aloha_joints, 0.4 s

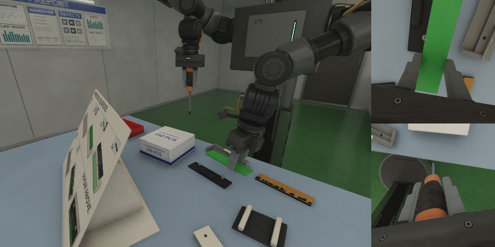R joints 123 33 -124 138 -60 8 -11, 385 -235 256, 0 0 -100, 34 -94 0, 29. L joints 87 10 -115 78 -54 9 57, 550 60 74, -5 -21 -98, -97 23 0, 35. Torso joints 800. Base. Camera 1035 232 392, -75 -56 -36, -60 80 0
[1.518, 0.178, -2.006, 1.367, -0.943, 0.157, 0.989, 0.32, 2.145, 0.568, -2.165, 2.401, -1.053, 0.141, -0.195, 0.26, 0.800, 0.000, 0.000, 0.000]

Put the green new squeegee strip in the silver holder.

[1.521, 0.086, -1.981, 1.462, -0.953, 0.103, 1.072, 0.00, 2.147, 0.567, -2.164, 2.401, -1.053, 0.144, -0.194, 0.00, 0.799, 0.000, 0.000, 0.000]
